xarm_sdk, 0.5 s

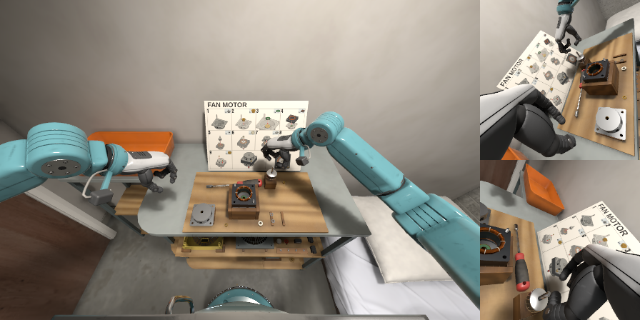R 527 -121 145, 0 1 -100, 69 72 1, 12, tips 18 27 107, 17 66 108, 7 43 75. L 398 207 202, 0 0 -100, -77 64 0, 12, tips 15 -27 125, 15 -66 126, 6 -43 74. Base. Head 0 47. Camera 143 0 575, 68 0 -73, 0 -100 0
right.set_servo_cartesian([527.3, -121.2, 144.5, 179.7, -0.4, 136.2])
right.set_gripper_position(109)
right.move_thumb(17.6, 27.1, 106.6)
right.move_index(17.3, 65.7, 108.0)
right.move_middle(6.5, 43.1, 74.5)
left.set_servo_cartesian([398.3, 206.9, 202.4, -180.0, -0.2, -129.9])
left.set_gripper_position(110)
left.move_thumb(15.5, -27.2, 124.7)
left.move_index(15.4, -66.0, 125.6)
left.move_middle(6.3, -43.3, 74.2)
base.move(0.0, 0.0, 0.0)
head.move(0.0, 47.1)

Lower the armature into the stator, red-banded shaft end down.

right.set_servo_cartesian([530.3, -123.7, 139.5, 179.7, -0.4, 135.1])
right.set_gripper_position(81)
right.move_thumb(17.5, 30.0, 106.5)
right.move_index(17.6, 63.0, 108.0)
right.move_middle(6.5, 44.1, 74.5)
left.set_servo_cartesian([398.3, 207.0, 202.3, -180.0, -0.2, -129.9])
left.set_gripper_position(114)
left.move_thumb(15.4, -26.9, 124.8)
left.move_index(15.3, -65.8, 125.5)
left.move_middle(6.2, -43.4, 73.8)
base.move(-0.1, 0.0, 0.0)
head.move(0.1, 47.2)
